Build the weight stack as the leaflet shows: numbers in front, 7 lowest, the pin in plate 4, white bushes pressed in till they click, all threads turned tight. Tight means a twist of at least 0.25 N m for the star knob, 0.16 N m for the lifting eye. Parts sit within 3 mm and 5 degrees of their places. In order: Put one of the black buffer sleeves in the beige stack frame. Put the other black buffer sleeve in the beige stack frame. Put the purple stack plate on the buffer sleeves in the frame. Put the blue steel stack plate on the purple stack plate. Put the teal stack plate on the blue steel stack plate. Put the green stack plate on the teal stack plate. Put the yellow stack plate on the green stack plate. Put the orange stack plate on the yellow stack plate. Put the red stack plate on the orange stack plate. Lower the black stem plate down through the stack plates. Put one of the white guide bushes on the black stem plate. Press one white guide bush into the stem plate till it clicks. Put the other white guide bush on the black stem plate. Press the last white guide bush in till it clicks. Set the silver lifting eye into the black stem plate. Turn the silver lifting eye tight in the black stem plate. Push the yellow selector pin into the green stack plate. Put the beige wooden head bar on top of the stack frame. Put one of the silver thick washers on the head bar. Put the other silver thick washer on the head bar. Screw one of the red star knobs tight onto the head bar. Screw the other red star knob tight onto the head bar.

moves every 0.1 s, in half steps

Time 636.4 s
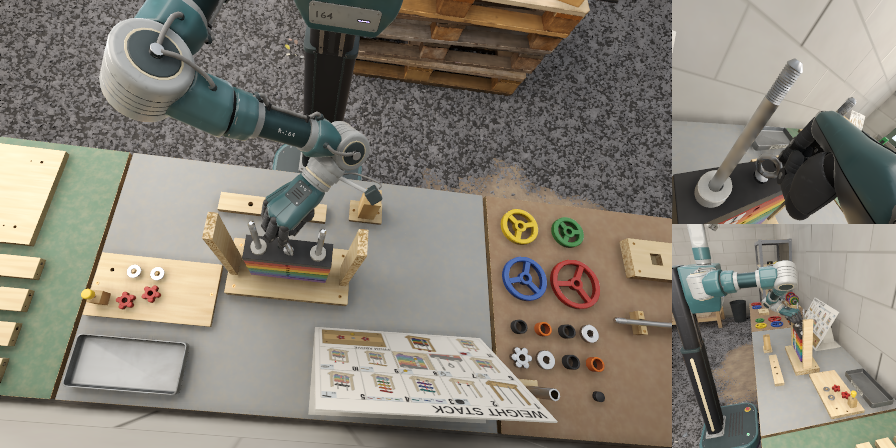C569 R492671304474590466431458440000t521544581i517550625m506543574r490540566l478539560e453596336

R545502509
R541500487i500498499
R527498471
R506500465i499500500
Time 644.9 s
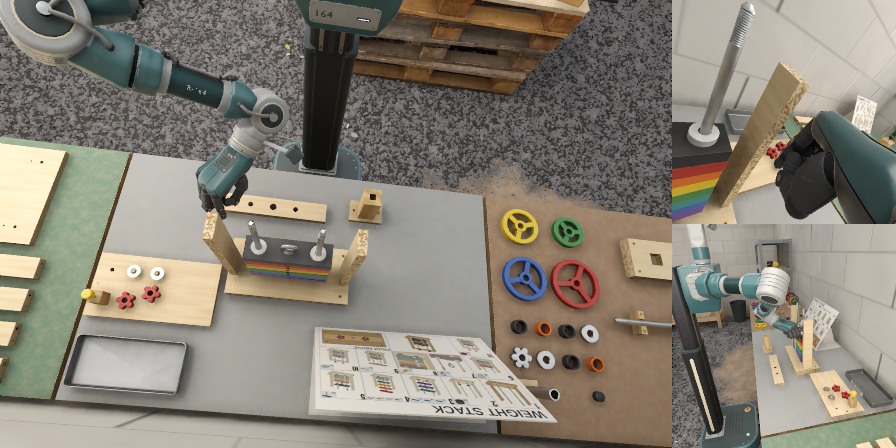C569 R462676320486592464431464437000t520544592i516557627m506543574r490540566l478539560e417599357

Rt495449533i499548497l501500500
Rt497455514i501534495
R502498502t498472500
hold
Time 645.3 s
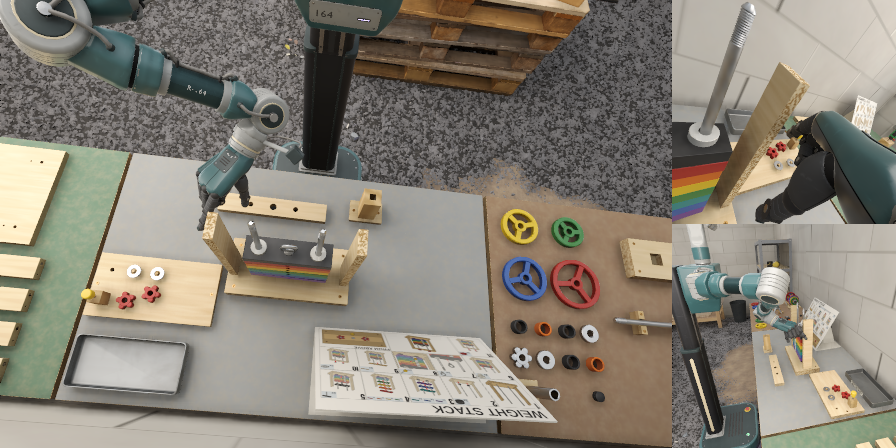C569 R462676320485592464431464437063t516495625i515603625m506543574r490540566l478539560e417599357

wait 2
Rt500499500
hold
Rt500504501i499499500
R494500499499492494500t500512501i499494501e473500529
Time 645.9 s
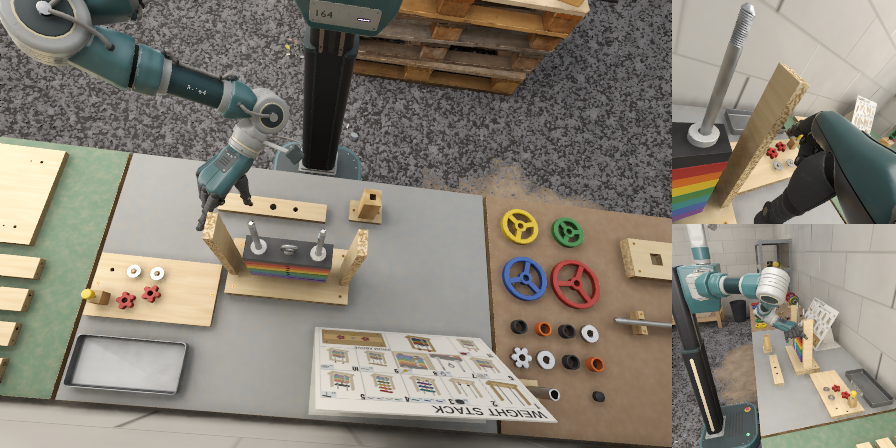C569 R462676319486592464432465436068t515490624i515603625m506543574r490540566l478539560e417599357

R483502494498484486500t500512501i499489501e437504567
R473504493498478478500t500513500i500489500e415512604
R469506493497474472500t500512500e412520631
R469506489495472470500t500513500i500492499
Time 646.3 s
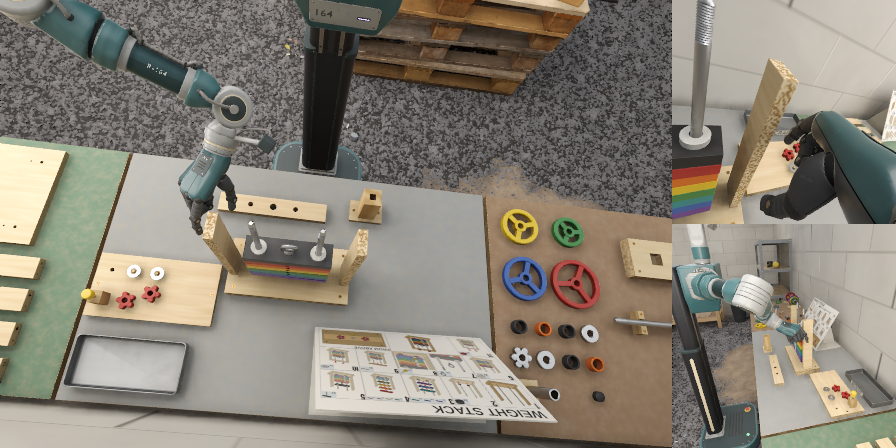C569 R456678318507592462438475426044t515507624i515590625m506543574r490540566l479539560e402601376

R466504488495470472500t500514500i500488500
R466502488495470472500t500512500i500487500
R466504488495470472500t500510500i500488500
R460506484497472470500t500499500i500498500
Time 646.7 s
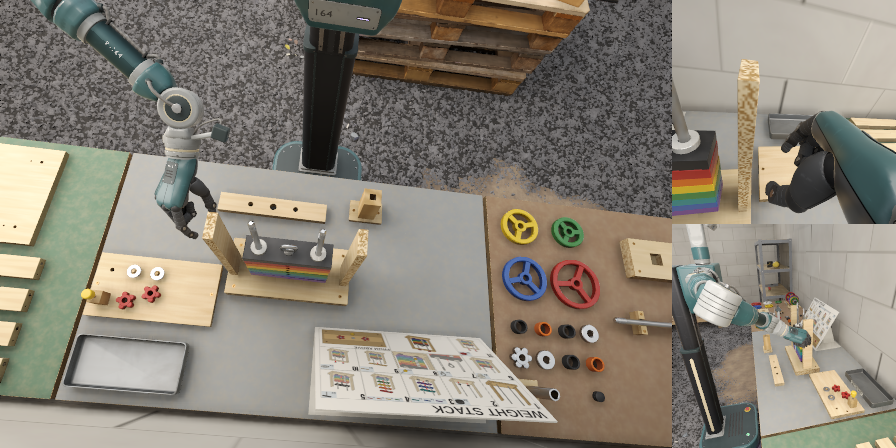C569 R450679314533587464451483415023t515521624i515575625m506543574r490540566l479539560e393602399

R452510481497472470500t501512498i502486498m500500498r500500498l500501498
R439512475497474472500t500501500i500497500m500501500r500500499l501500500
R426514468499480474500
R411516462502490482500t501514497i501487497m500500499r500500499l500500499
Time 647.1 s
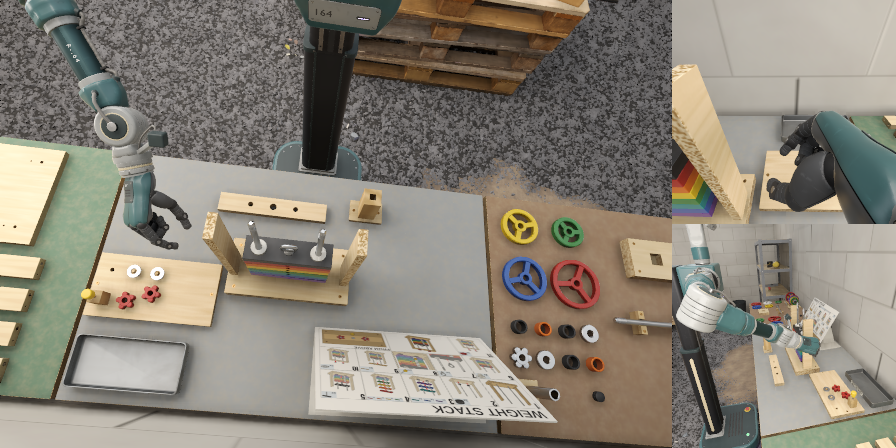C569 R439681310553579469462490408018t515524624i515571625m506544574r490540565l479539560e392603409

R403518459503500492500t500501500i500499500m500500501r500500501l500501500
R402518455506508497500t500497501l500500501
R402518455506514501500l500500501
R402516455507518505500
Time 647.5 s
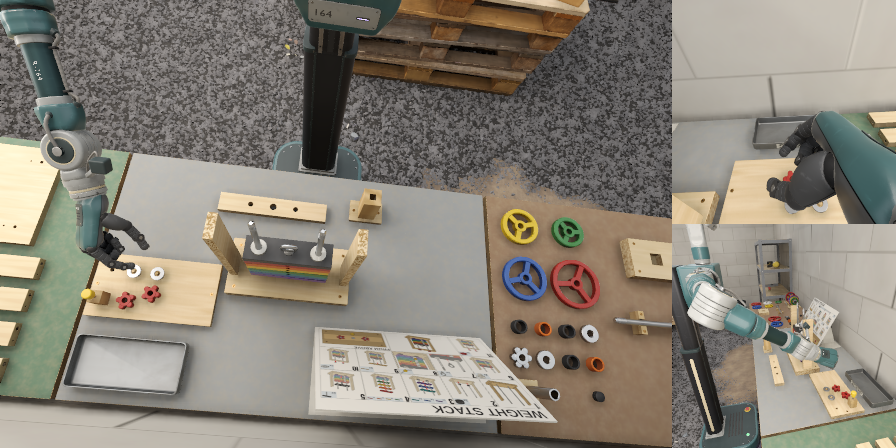C569 R415686299555578470457495410017t515524625i516569625m506544575r490540566l479539560e393603403

R401520457507518507500
R402518455507518507500
R403520457507518505500
R415528461507516505500
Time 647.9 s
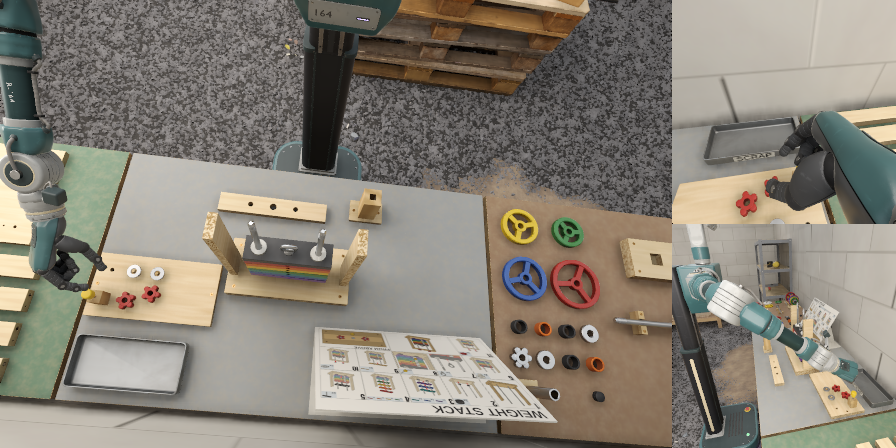C569 R393691289548582468446498416018t515523625i516570625m506544575r490540566l478539560e395603391

R432540467504512504500
R458544481502508504500
R481542494
R496526500
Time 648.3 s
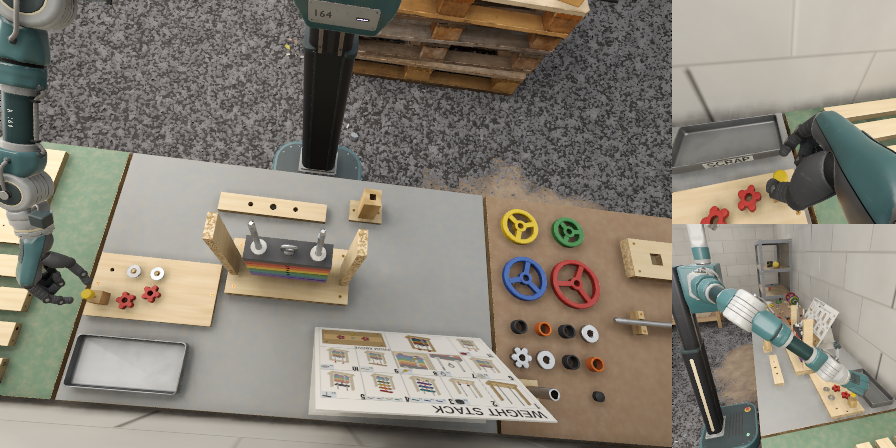C569 R385700286545583468442499418018t515523625i516570625m506544575r490540566l478539560e399610383

R502510502
hold
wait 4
R502496502
hold
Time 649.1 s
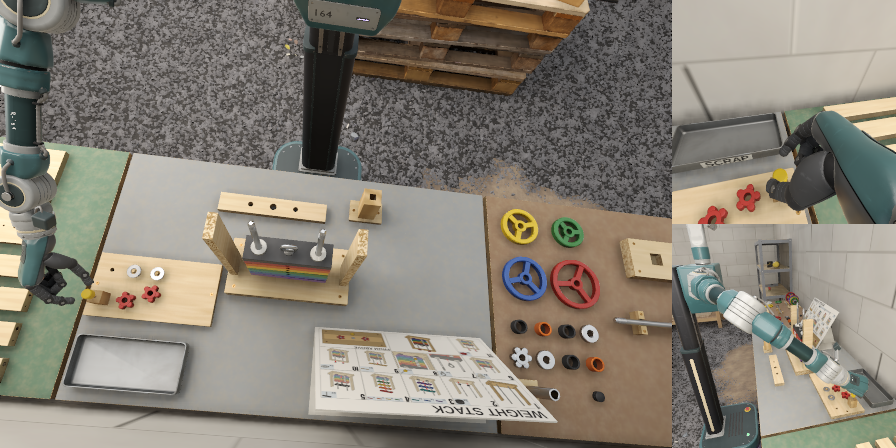C569 R385701286545583467442499418018t515523625i516570625m506544575r490540566l478539560e399612383

hold
R504508504500502500500
R504520504
R502526504500502500500
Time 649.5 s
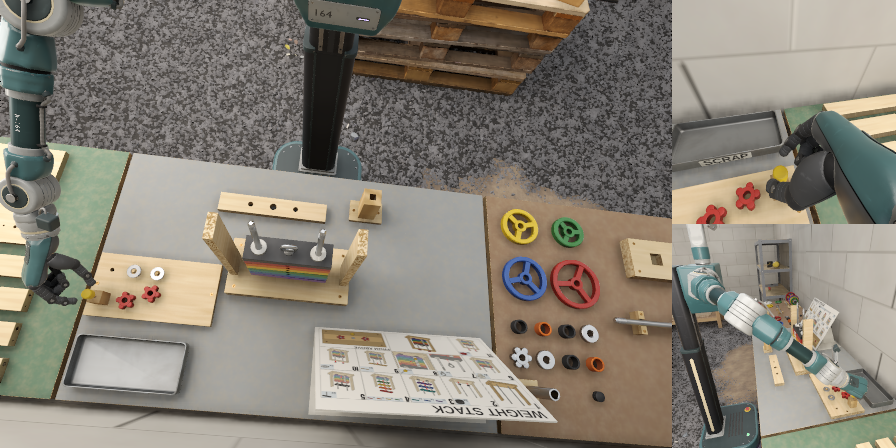C569 R385704286544583467441499419018t515523625i516570625m506544575r490540566l478539560e400613383

R502526504
R504524504
R504520504
R502510502
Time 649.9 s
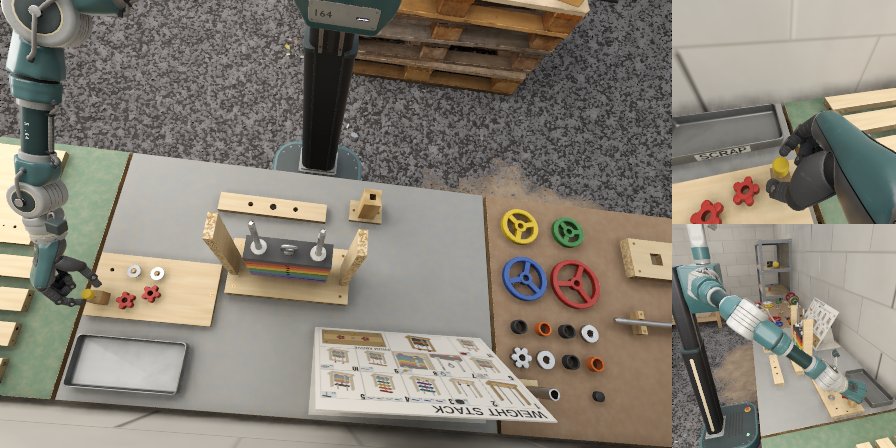C569 R385709286544583467441499419018t515523625i516570625m506544575r490540566l478539560e401618382

hold
hold
Rt500506499i499499500
Rt500508499i500493500
Rt500507500i500489501
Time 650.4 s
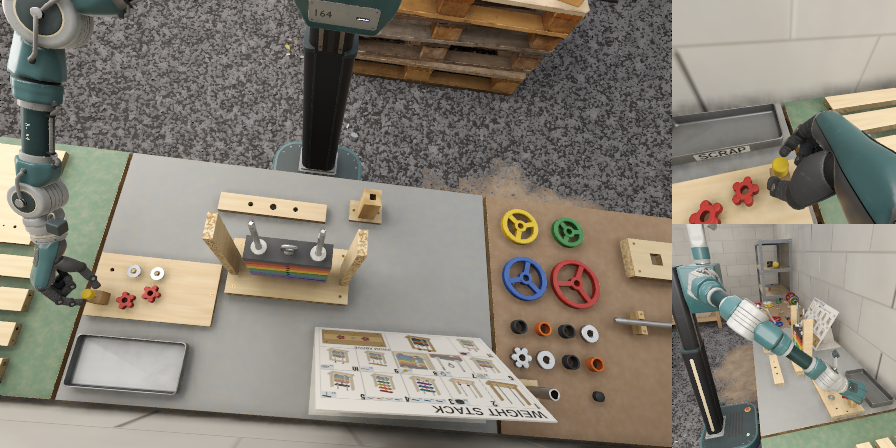C569 R385709286544583467441499419013t515528624i515568625m506544575r490540566l478539560e401619382

Rt500504500
Rt500501500i500499499
Rt500507498i501493497m500500499r500500499l501500499
Rt501514495i502486494m500500497r500500497l501500497
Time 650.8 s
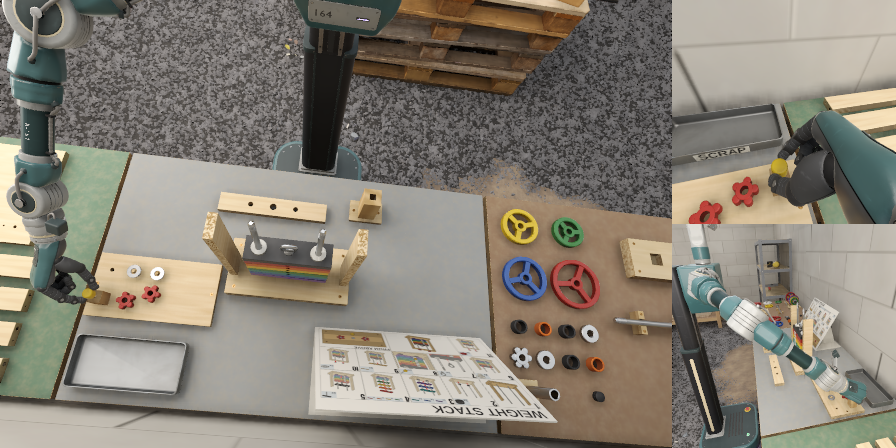C569 R385709286544583467441499419008t515530624i515563626m506544575r490540566l479539560e401619382

Rt502519493i504480492
Rm500500497r500500497l501500497
Ri503481493m500500497r500500497l501500497
Rm500500497r500500497
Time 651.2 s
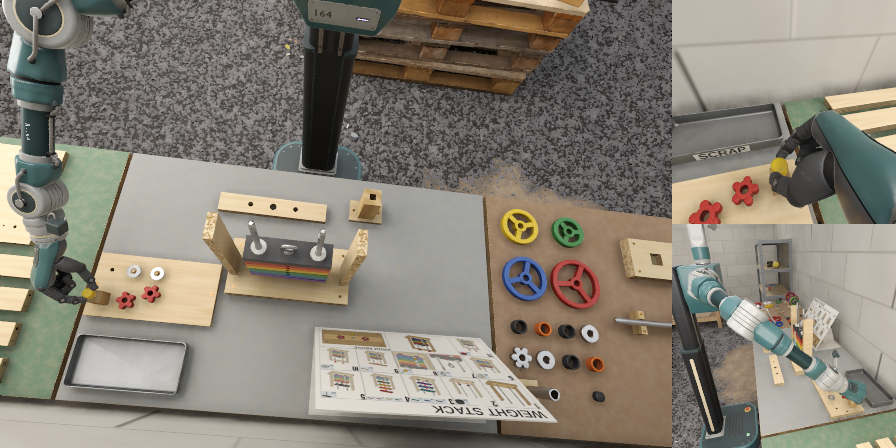C569 R385709286544583467441499419006t515532624i517562625m506544571r490540562l479539556e401619382

Rm500500497r500500497l500500498
Rm500500497r500500497l500500498
R502494502
R502478502m500500497r500501498l500501498
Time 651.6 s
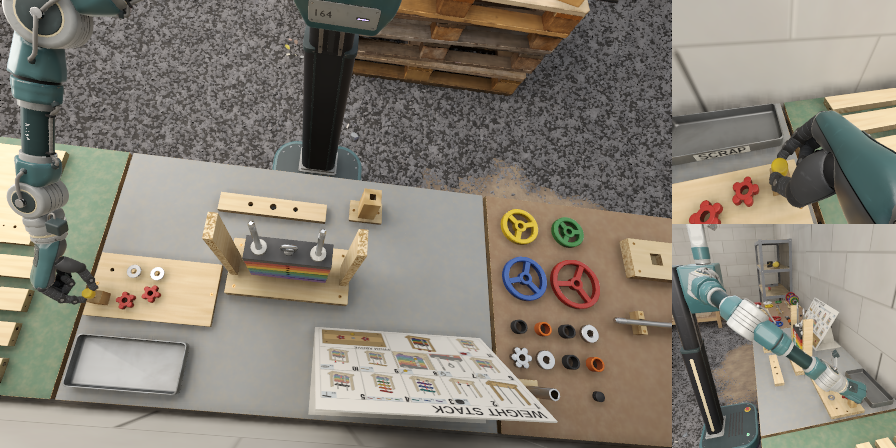C569 R385709286544583467441499419006t515532624i516562625m506544567r491540559l479539553e401618382

R502458502
R500444502m500500497r499501498
R502438504
R509434507498496504500m500501498r499501499l500501499
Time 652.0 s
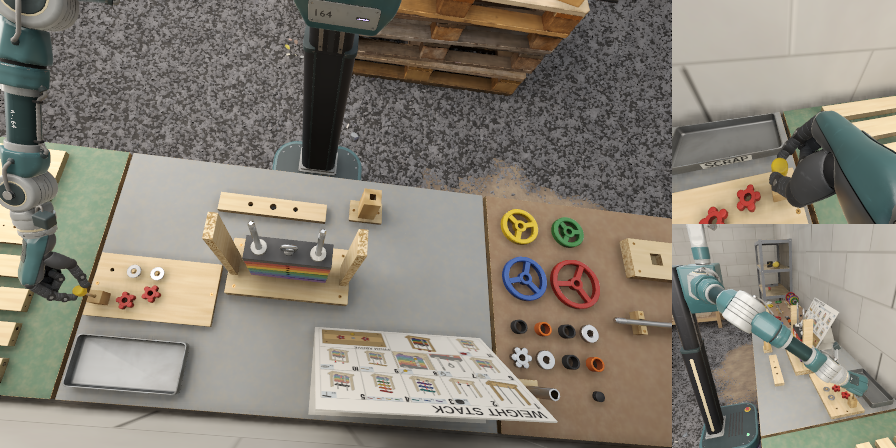C569 R385701286544583467441499419006t515532624i516562625m506544564r490541557l479540552e399610384

R517438512499492508500
R539462522498482516500
R556490530496474523500r500502499
R563506537497472527500
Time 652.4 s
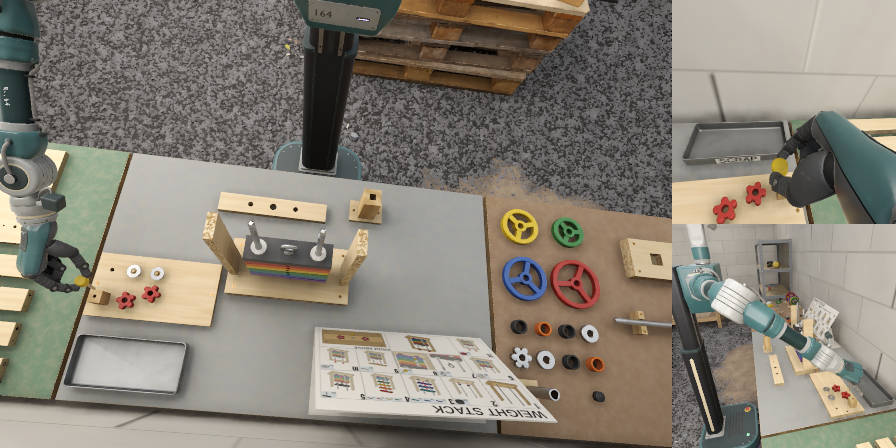C569 R390691289540586469449493414007t515532624i516562625m506545563r490542556l478541551e396602390

R563508537497470527500
R564506535495470527500
R564508535495470527500
R564506535497470527500
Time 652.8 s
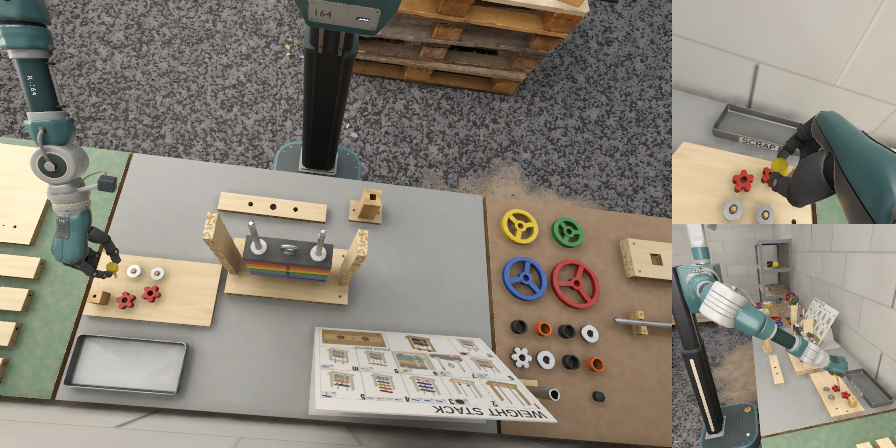C569 R404694297526593474474481405007t515532624i516562625m506545563r490543556l478541551e394603397

R565506537497470525500
R563506537495472525500
R563508537495472527500
R564506535497470527500
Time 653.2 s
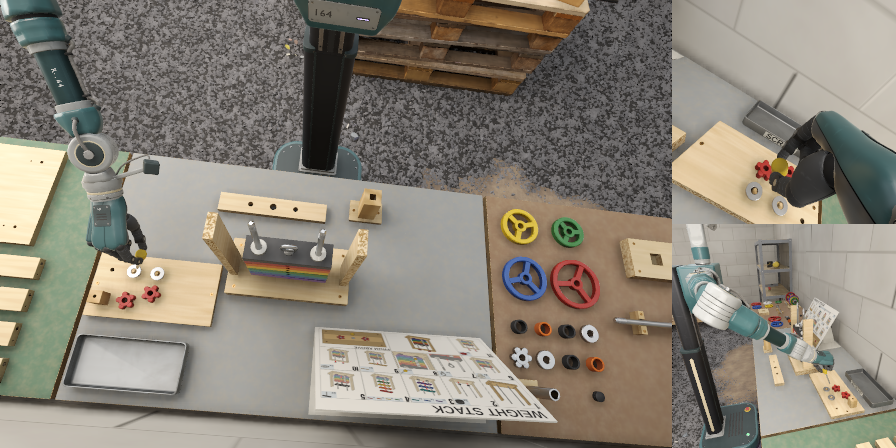C569 R417696305513596476498476403007t515532624i516562625m506545563r490543556l478541551e393603400

R564508535497470525500
R565510537497470525500e499510510
R565510539495470527500t503518494e499516510
R565508539495472527500e499516508
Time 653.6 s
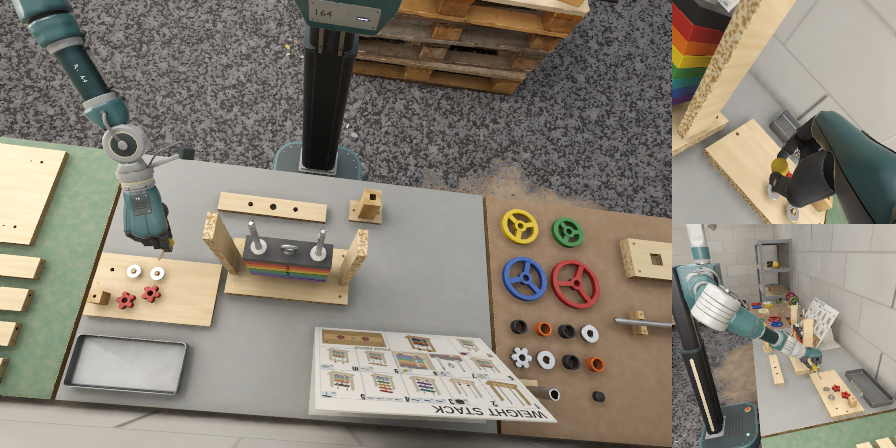C569 R430698312500597475524476406007t515532624i516562625m506545563r490543556l478541551e393604401

R565508537497472527500e500514502
R564510535497470525500e500514500
R564510535495470525500e502516496
R563510537495470527500e502522498
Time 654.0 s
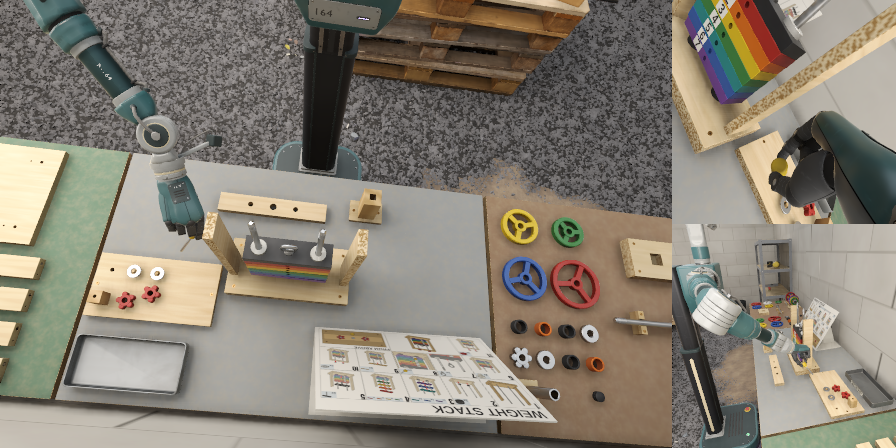C569 R442700319487595471548480414007t516532624i516562625m506545563r490543556l478541551e393608400

R563508537495470527500e503522494
R565508537493472525500
R566508533491470523500
R568508531491470523500
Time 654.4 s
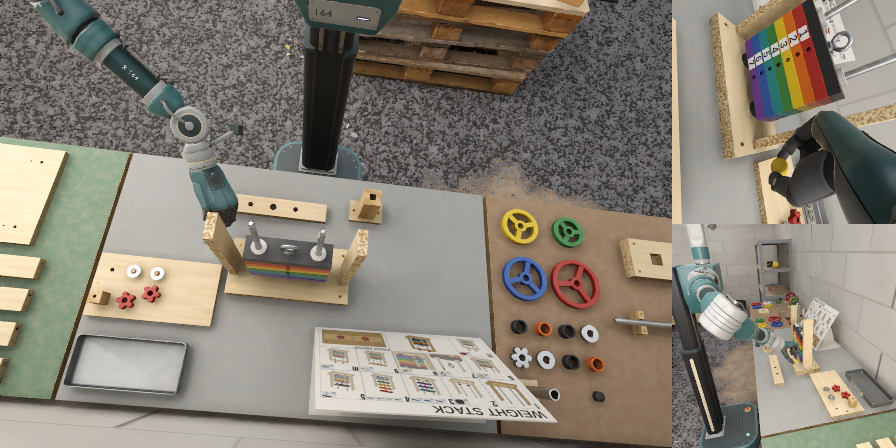C569 R455702326476590462568488428007t516532624i516562625m506545563r490543556l478541551e394612397

R568506529488470521500
R567504527484470518500
R565502525482468516500e512534485
R565500519481468514500
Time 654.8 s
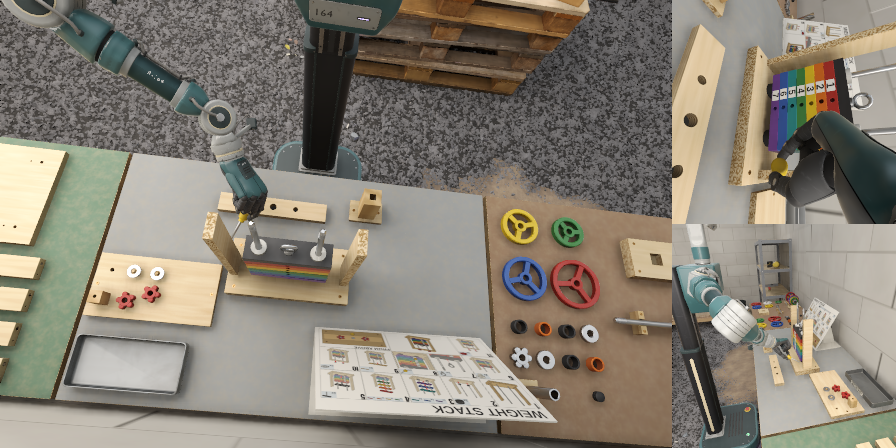C569 R469703330474581448584492446007t516532624i516562625m506545563r490543556l478541551e397618391

R564498517479470512500
R564498513477470511500
R564498513477470511500
R564498511477468511500e521524471
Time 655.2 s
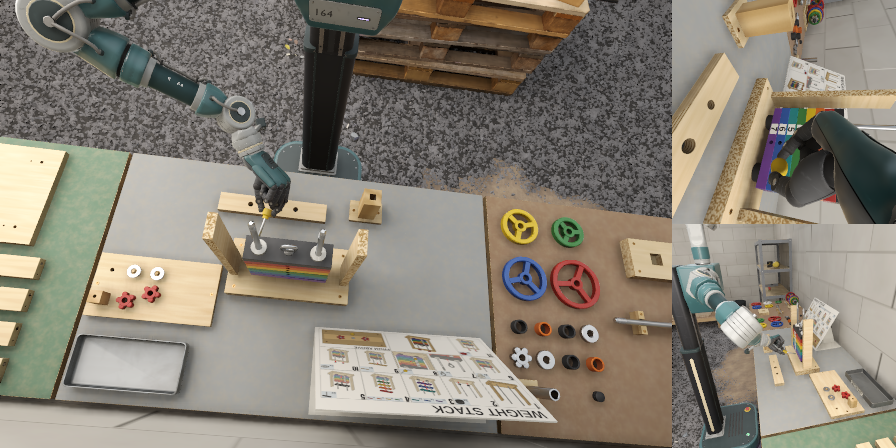C569 R483702332481569431594493467007t516532624i516562625m506545563r490543556l478541551e401625386

R561498509477468509500e523520469
R556498500479470508500e521518471
R549498490481474508500
R530498477489484505500
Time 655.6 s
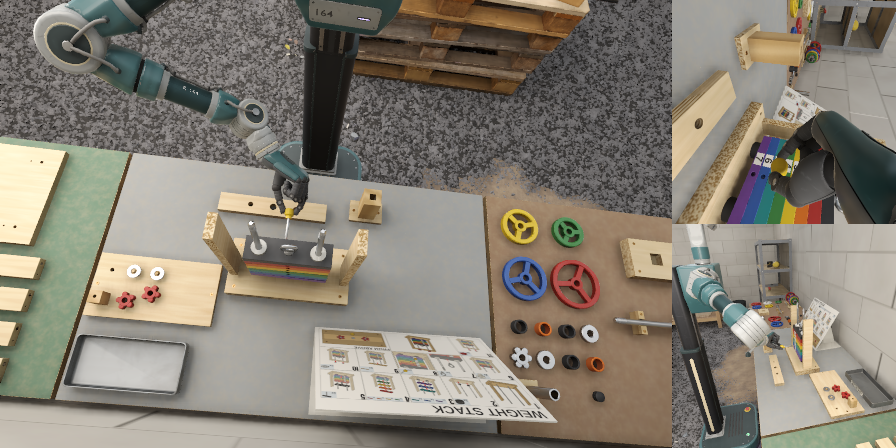C569 R494701332492558419599496487007t516532624i516562625m506545563r490543556l478541551e406629379

R513498470
R504498479498498500500
hold
hold
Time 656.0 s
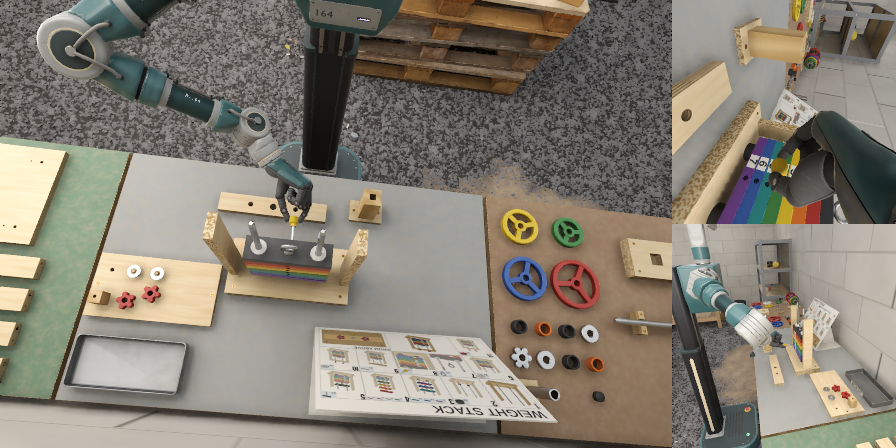C569 R496701327495555416600498493007t516532624i516562625m506545563r490543556l478541551e407629377

hold
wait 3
R502502502
hold
hold
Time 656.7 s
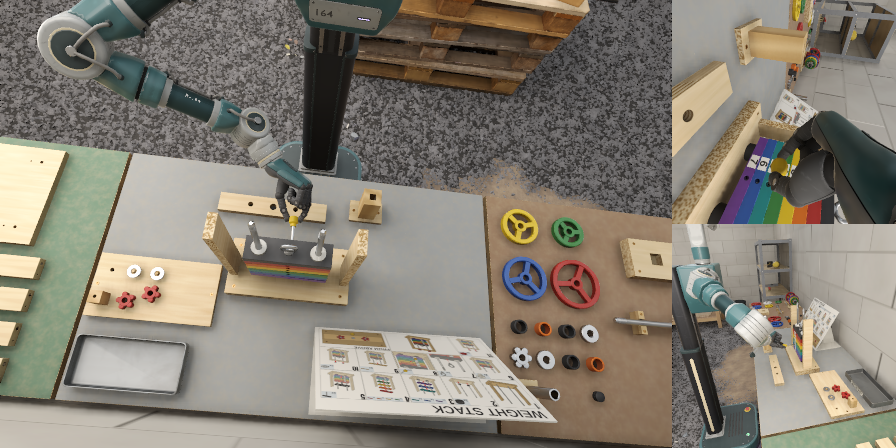C569 R496702327495555416600497493007t516532624i516562625m506545563r490543556l478541551e407629377

hold
R506498495502506504500
R509498491503512508500
R509498487503510506500
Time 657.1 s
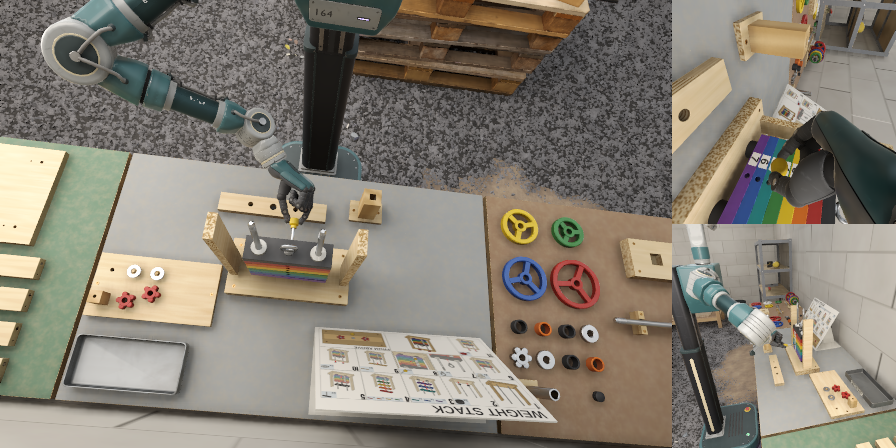C569 R497702326489556418599501487007t516532624i516562625m506545563r490543556l478541551e408629374

R503498488
R501498488
R501500490500500502500
R501500494
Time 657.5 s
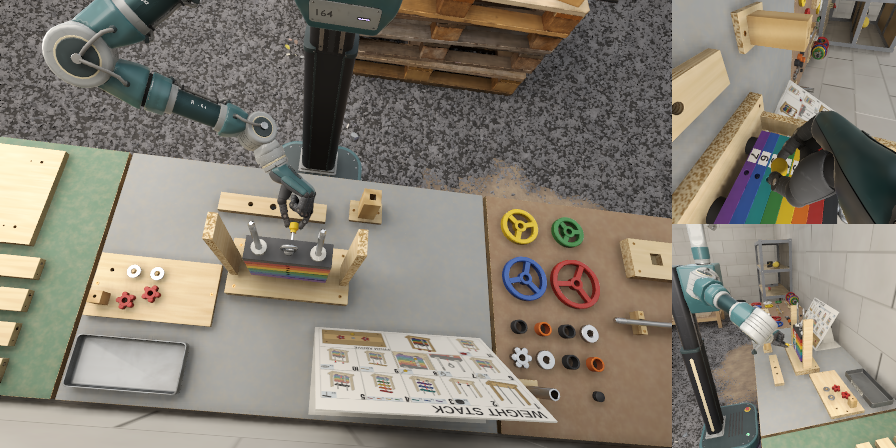C569 R497701323488556418599501486007t516532624i516562625m506545563r490543556l478541551e410629373

hold
hold
R501500488t502521492i503478491
R499500476t502525490i504474489e503490490
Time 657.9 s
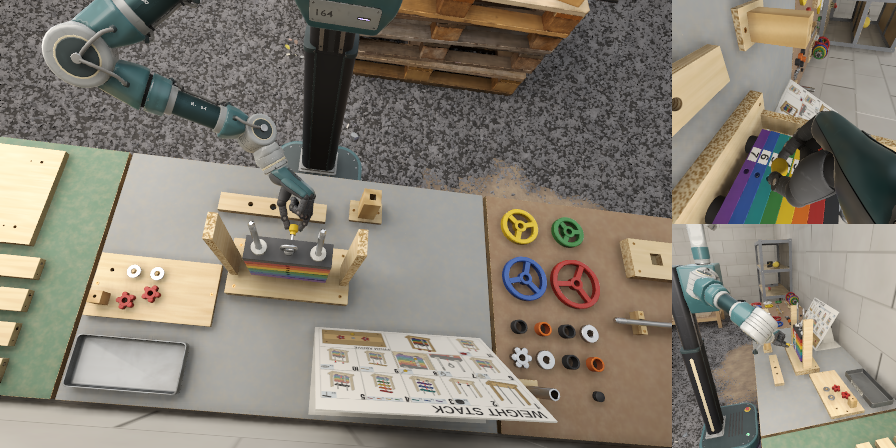C569 R496702322488556418599502487007t516532624i515562625m506545563r490543556l478541551e410629372

R498498466t502526490e505488487
R498498466e505490489
R499498472e503494494
R500498478e501494494
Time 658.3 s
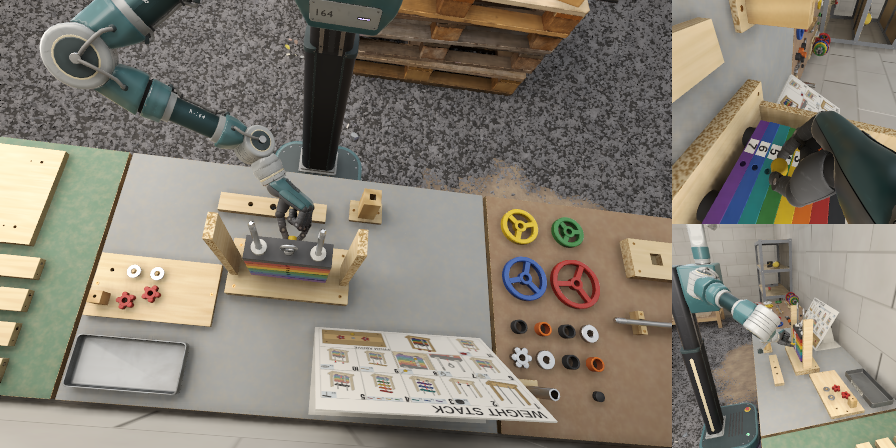C569 R496701314488556418599502486006t516532624i516562625m506545563r490543556l478541551e411627370

R500498482
R500500486
R501500492
hold
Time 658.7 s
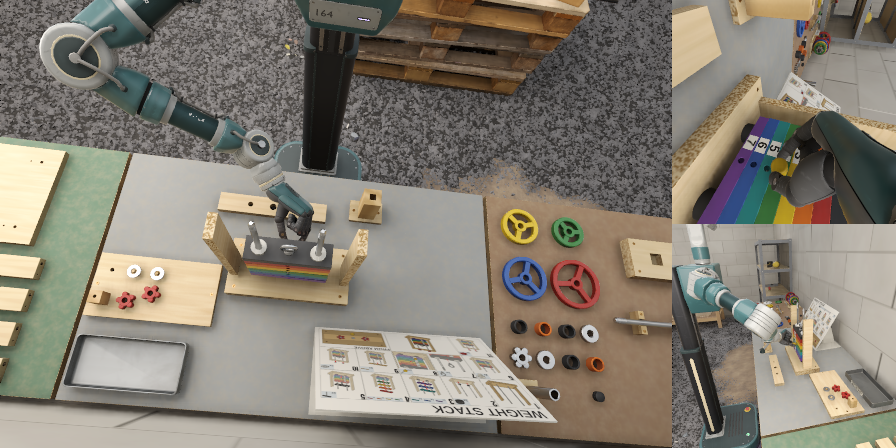C569 R495702312488556418599501487006t516532624i516562625m506545563r490543556l478541551e411626369

hold
Rt501514496i501486496
Rt499500500i500499500
Rt500499500i500501500
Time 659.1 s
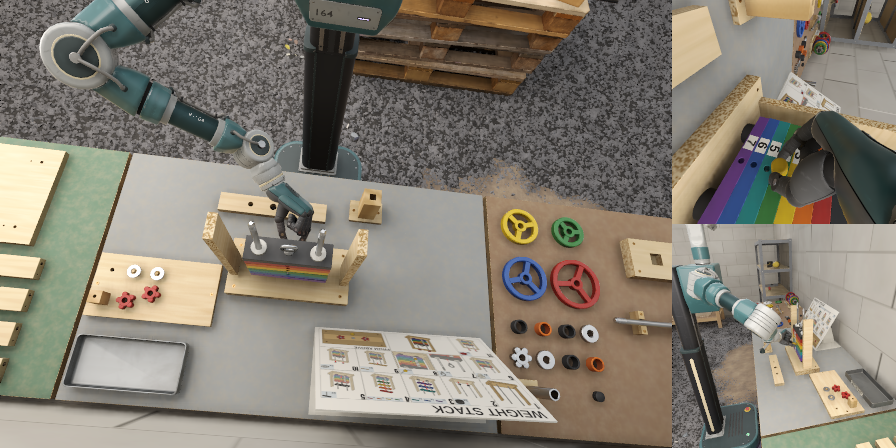C569 R495702312488556418599501487008t516531624i516563626m506545563r490543556l478541551e411626369

Rt500499500i501501500
Rt500498500i500502500
R502498502t500498500i500502500
Rt500493500i500506500m500499504r500498504l500500502
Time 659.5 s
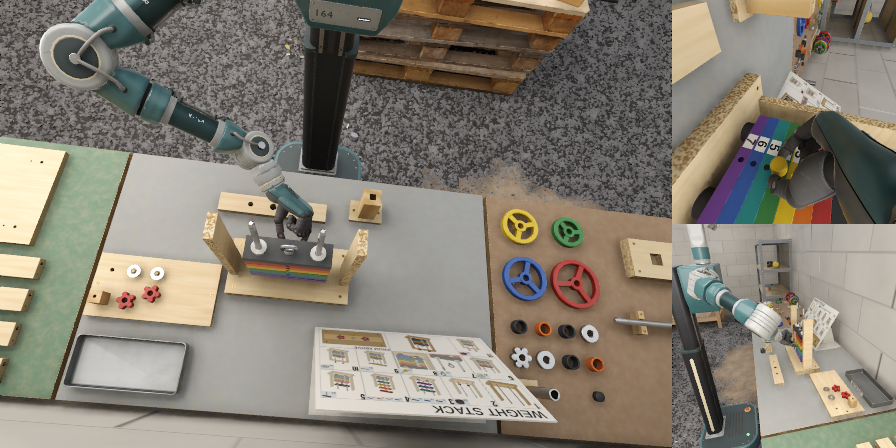C569 R495702311488556418599501486011t515529624i516565626m506545563r490543556l478541551e411626368

Rt500495500i499505500m500499506r500499503l500499503
Rm500500506r500498507l501498506
Rm500500506r500500504
R503496512m500499505r500500504l500500503
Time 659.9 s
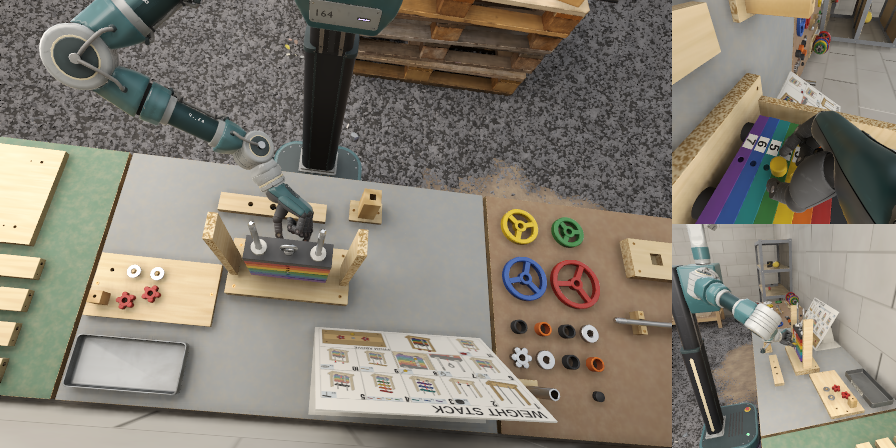C569 R495701312488556418599502486018t515524624i515570626m506544571r490541562l479539557e411626368

R505492530m500499504r500500502l500500502
R507482545m500500502r500500502l500500502
R508470555502502500500e486490516
R507472547502502498500m500500501r500499501e487488512
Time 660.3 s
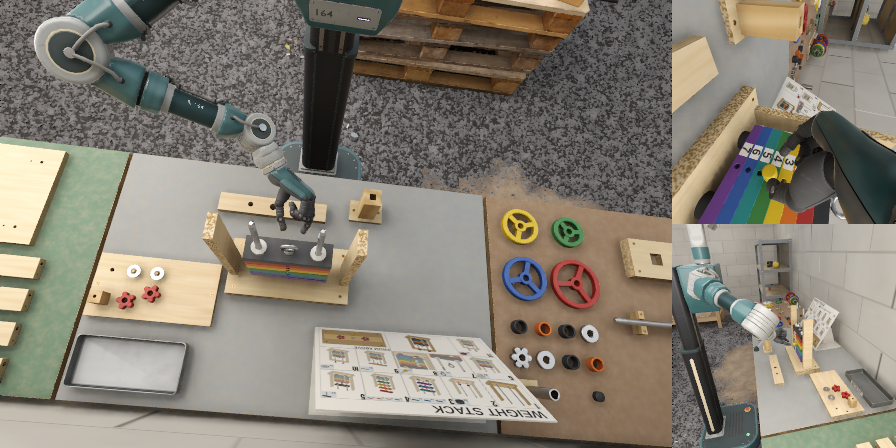C569 R496697321488557419599501486018t515524624i515570626m506543573r490541565l478539559e409625371

R505486524m500500501r500499501e493494507
R503496506
Rr500500501
hold
Rt500499501i500502500m500500501
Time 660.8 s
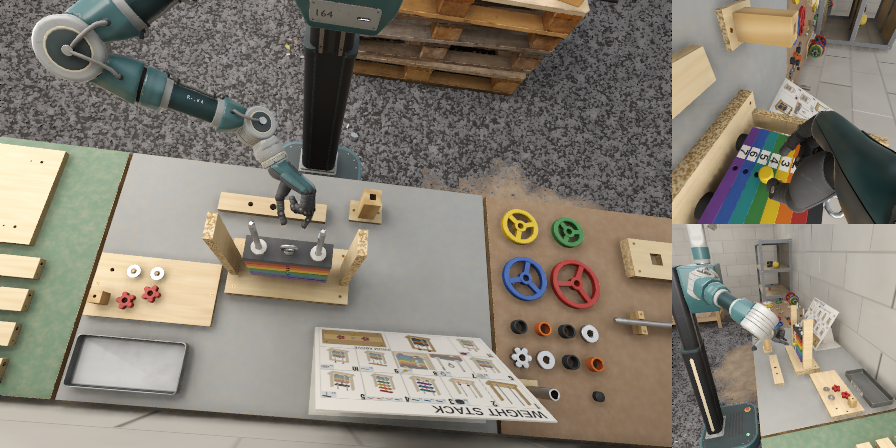C569 R496696322488557419599501486018t515524624i515570626m506543574r490540566l478539559e409625372

Rt499491502i501511502m499501512
Rt499479502i503522502m498513534
Rt500471499i505525499m499543546
Rt501474497i505522497m500554537
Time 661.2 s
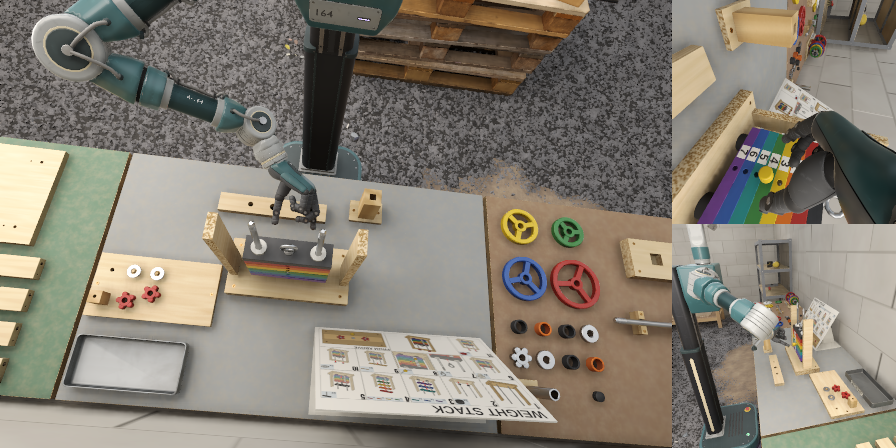C569 R496696322488557419599501485055t514504626i518591628m505557610r490540566l478539559e409625372

Rt501484497i506514497m502548516
Ri504508498m502526502
Rm501511499
hold
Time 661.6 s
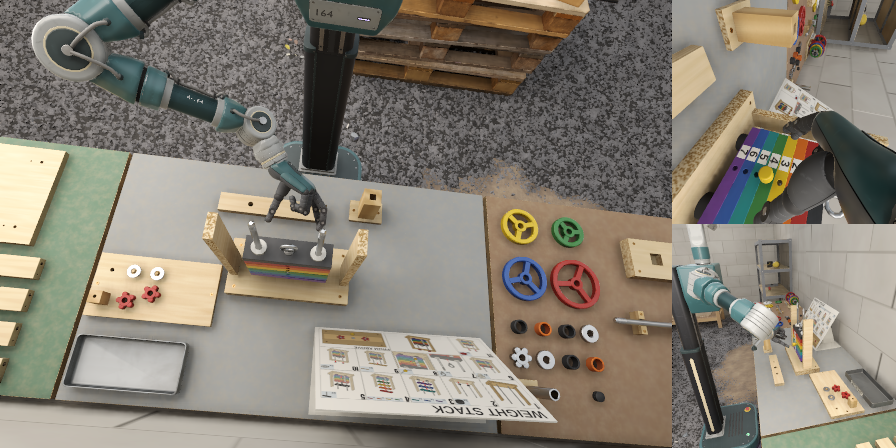C569 R496696322488557419599501486096t515488623i524606624m506605626r490540566l478539559e409625372

R500502504502506498500t500505501i500494501m500494500
R499504508505514493500t500510501i500488501m500488500
R497506512511520489500t500512501i500488501m500488500
R494508515512526485500t500513500i500489500m500488500
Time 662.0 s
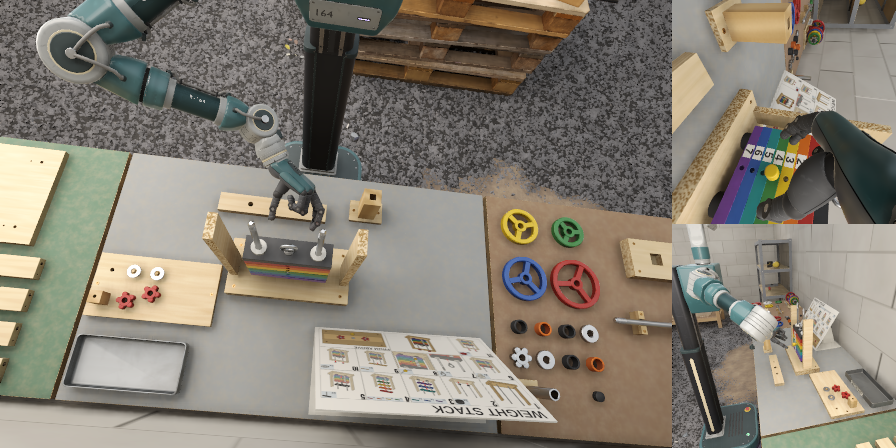C569 R495697324483562423597496475079t516500625i524593626m506594625r490540566l478539559e409627372

R494510517514530482500t499511500i500489500m500488500
R494510517514530482500t499504500i500498500m500498500
R494508515514530484500t500513500i500494500m500493499r500500498l501500499e503516506
R492510515514530484500t500503500i500497500m500497500r500499500l501500501e503514506
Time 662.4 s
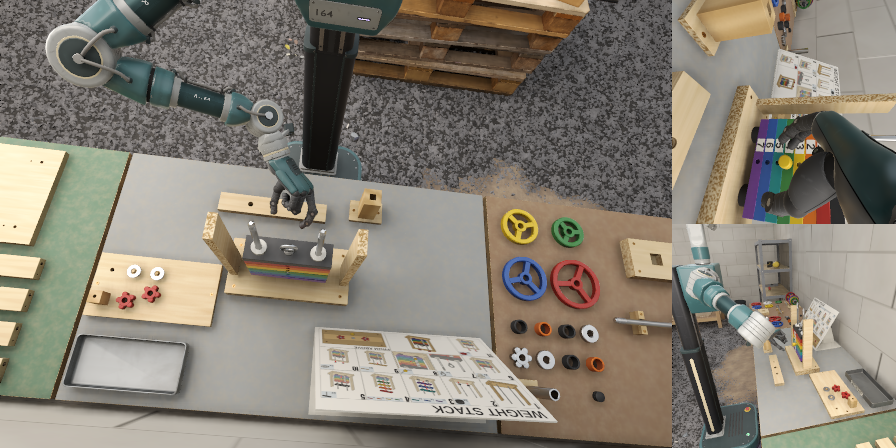C569 R493700328475572435587488453058t515512625i524585626m506585625r490540565l479539559e409631375

R494510515514530482500t501509500i500495500m500494500r500500499l501500500e503516508
R494510515514530482500t500497500i500499500m500500501r500500501l500500501
R492510515514530484500m500501500
R492510515514530484500i500501500
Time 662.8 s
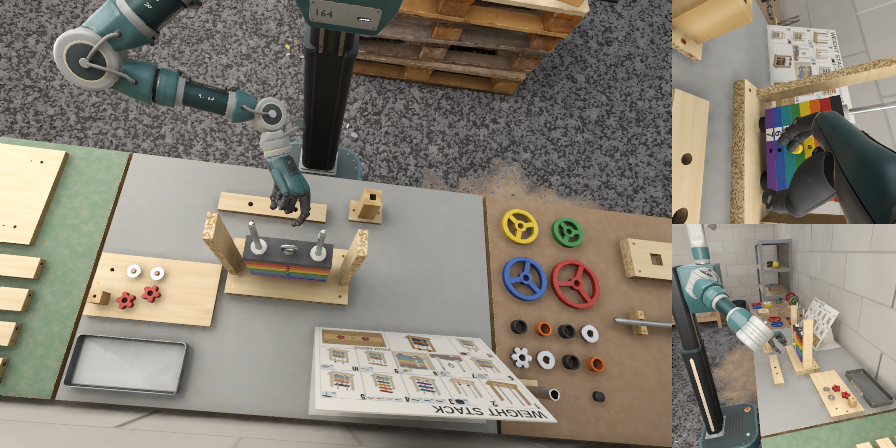C569 R491703331472582449573483433057t515511625i524583626m506583626r490540566l479539560e410635376

R492510515514530482500
R492510515514530482500
R490510515514530484500
R491510513514530484500e501508508
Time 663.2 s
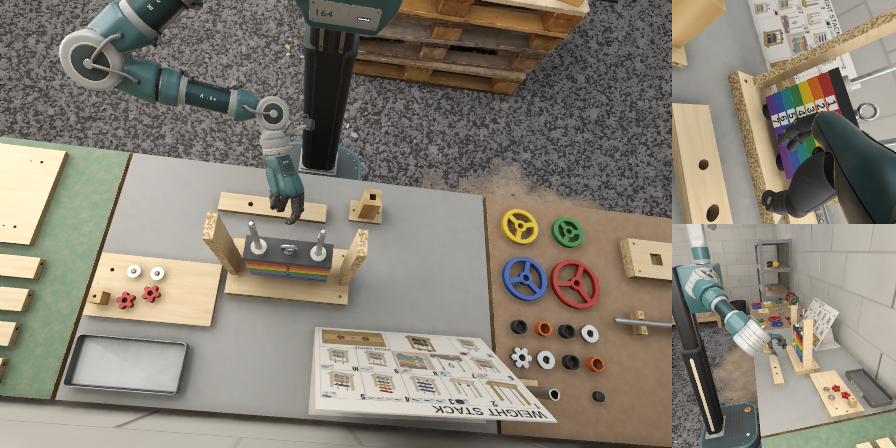C569 R488705335474590465554483417058t515510625i524583626m506584625r490540566l479539560e410638379

R491510513514530484500e501506506
R492510515514530484500e499506508
R490510515514530482500e497506512
R489510513512532483500e495504513
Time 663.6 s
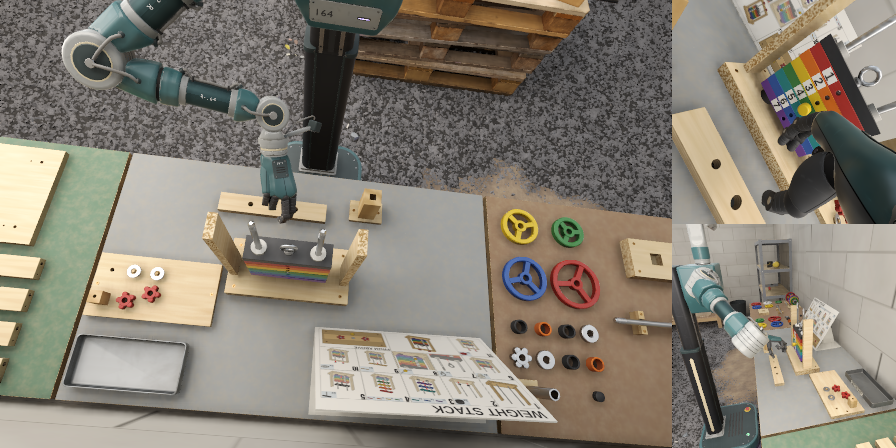C569 R486708338480596479532486406058t515510625i524583626m506584625r490540566l479539560e410640381

R490512515514530484500
R490512515514530484500
R490512515514530482500
R488512515514530482500
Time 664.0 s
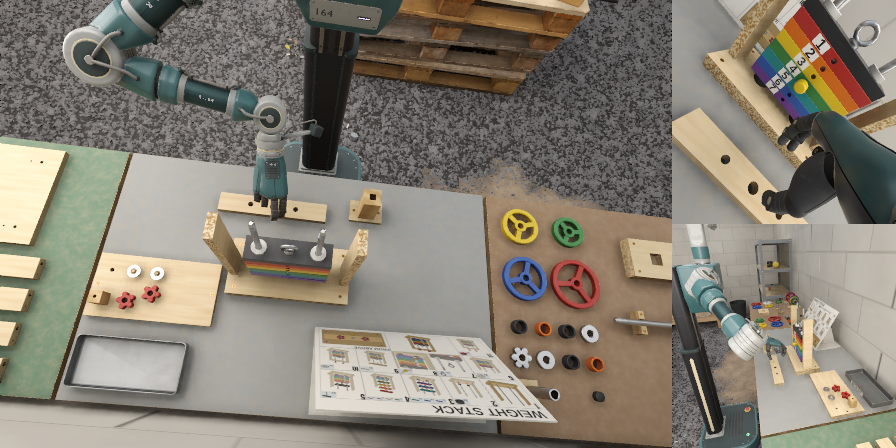C569 R484710341487599491512493401058t515510625i524583626m506584625r490540566l479539560e409641384

R487520513514528484500
R489536513513526487500
R495544511509520489500
R499542506505512493500e504512504
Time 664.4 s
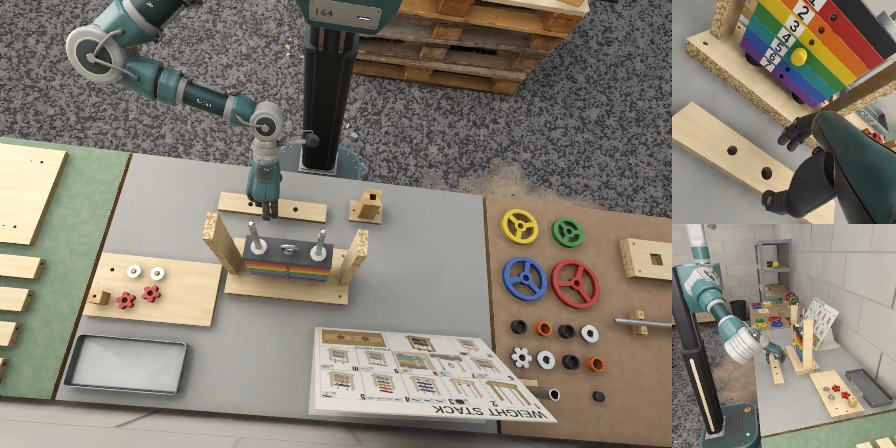C569 R482717344497600502493501400058t515510625i524583626m506584625r490540566l479539560e409643387

R502530504
hold
R502502502
hold
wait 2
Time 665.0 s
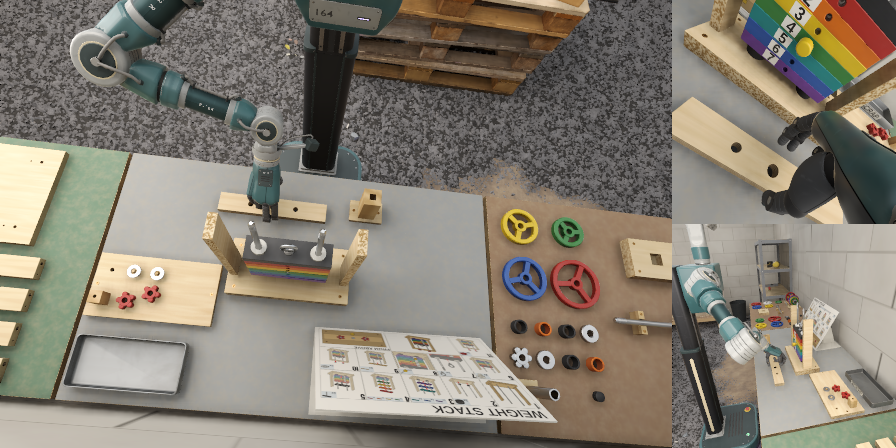C569 R482721345498600503491502400058t515510625i524583626m506584625r490540566l479539560e410644387

R500514504496502502500
R500528504494502503500
R501534506
R502528502
